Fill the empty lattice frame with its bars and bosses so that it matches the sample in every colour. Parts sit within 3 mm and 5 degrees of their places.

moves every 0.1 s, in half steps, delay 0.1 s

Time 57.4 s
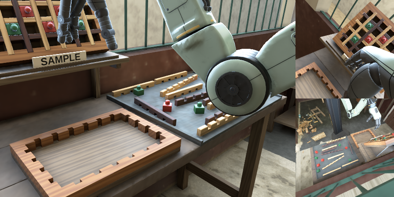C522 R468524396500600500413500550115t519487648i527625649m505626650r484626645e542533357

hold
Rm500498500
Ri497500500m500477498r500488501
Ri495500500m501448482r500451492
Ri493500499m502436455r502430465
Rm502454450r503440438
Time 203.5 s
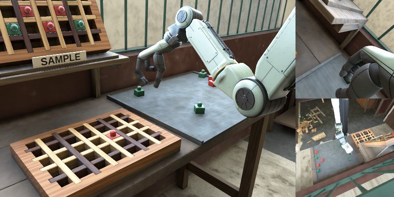C522 R503575484500600499411500546029t519532649i530580650m508580649r486548580e569554410

R461514559502498500500
R474518535
R485514516
hold
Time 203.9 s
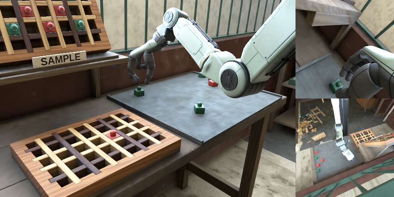C522 R496579496501600498411501545029t519532649i530580650m508580649r486548580e565549417

R497500497502500501500
hold
hold
hold
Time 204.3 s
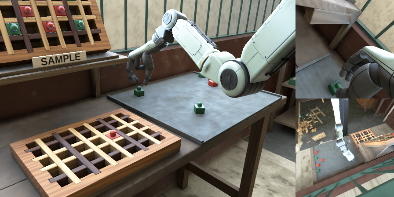C522 R495579496500600500411500545029t519532649i530580650m508580649r486548580e565549417

R500516500t500505500i500497500m500497500
R498530500t500506500i500496500m500496500
R498528500t500506500i500495500m500496500
R500518498t500505500i500495500m500496500
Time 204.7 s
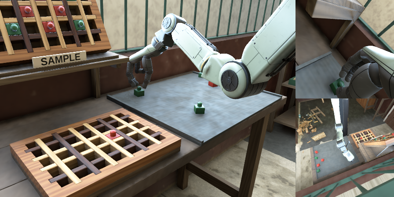C522 R495584496500600499411500545020t519537649i530577650m508577650r486548580e565550416

Rt500505500i500495500m500496500
R500502500t500505500i500495500m500496500
Rt500505500i500495500m500495500
Rt500505500i500495500m500495500
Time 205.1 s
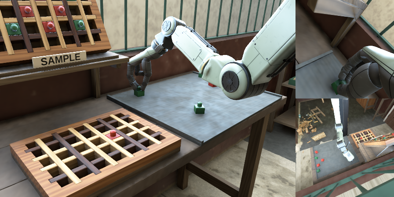C522 R495585496500600500411500545010t520542649i531571650m508572650r486548580e566550415

Rt500500499i500494500m499500500
Rt500500499i500494500m500501500
Ri500493499
Rt500506499i499498499m500497499r500500499
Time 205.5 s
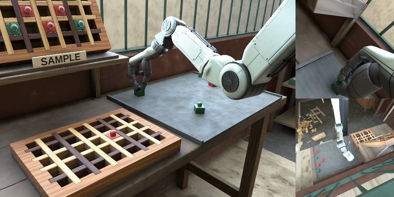C522 R495585496500600500411500545008t519541649i531566651m508572650r486548580e566550415

R502498500t501510498i499497498m500495499r500500497
R502492500t501512497i499497498m500494498r500500496
R500478500t500508498i500498499
R498462500t500506498r500500497
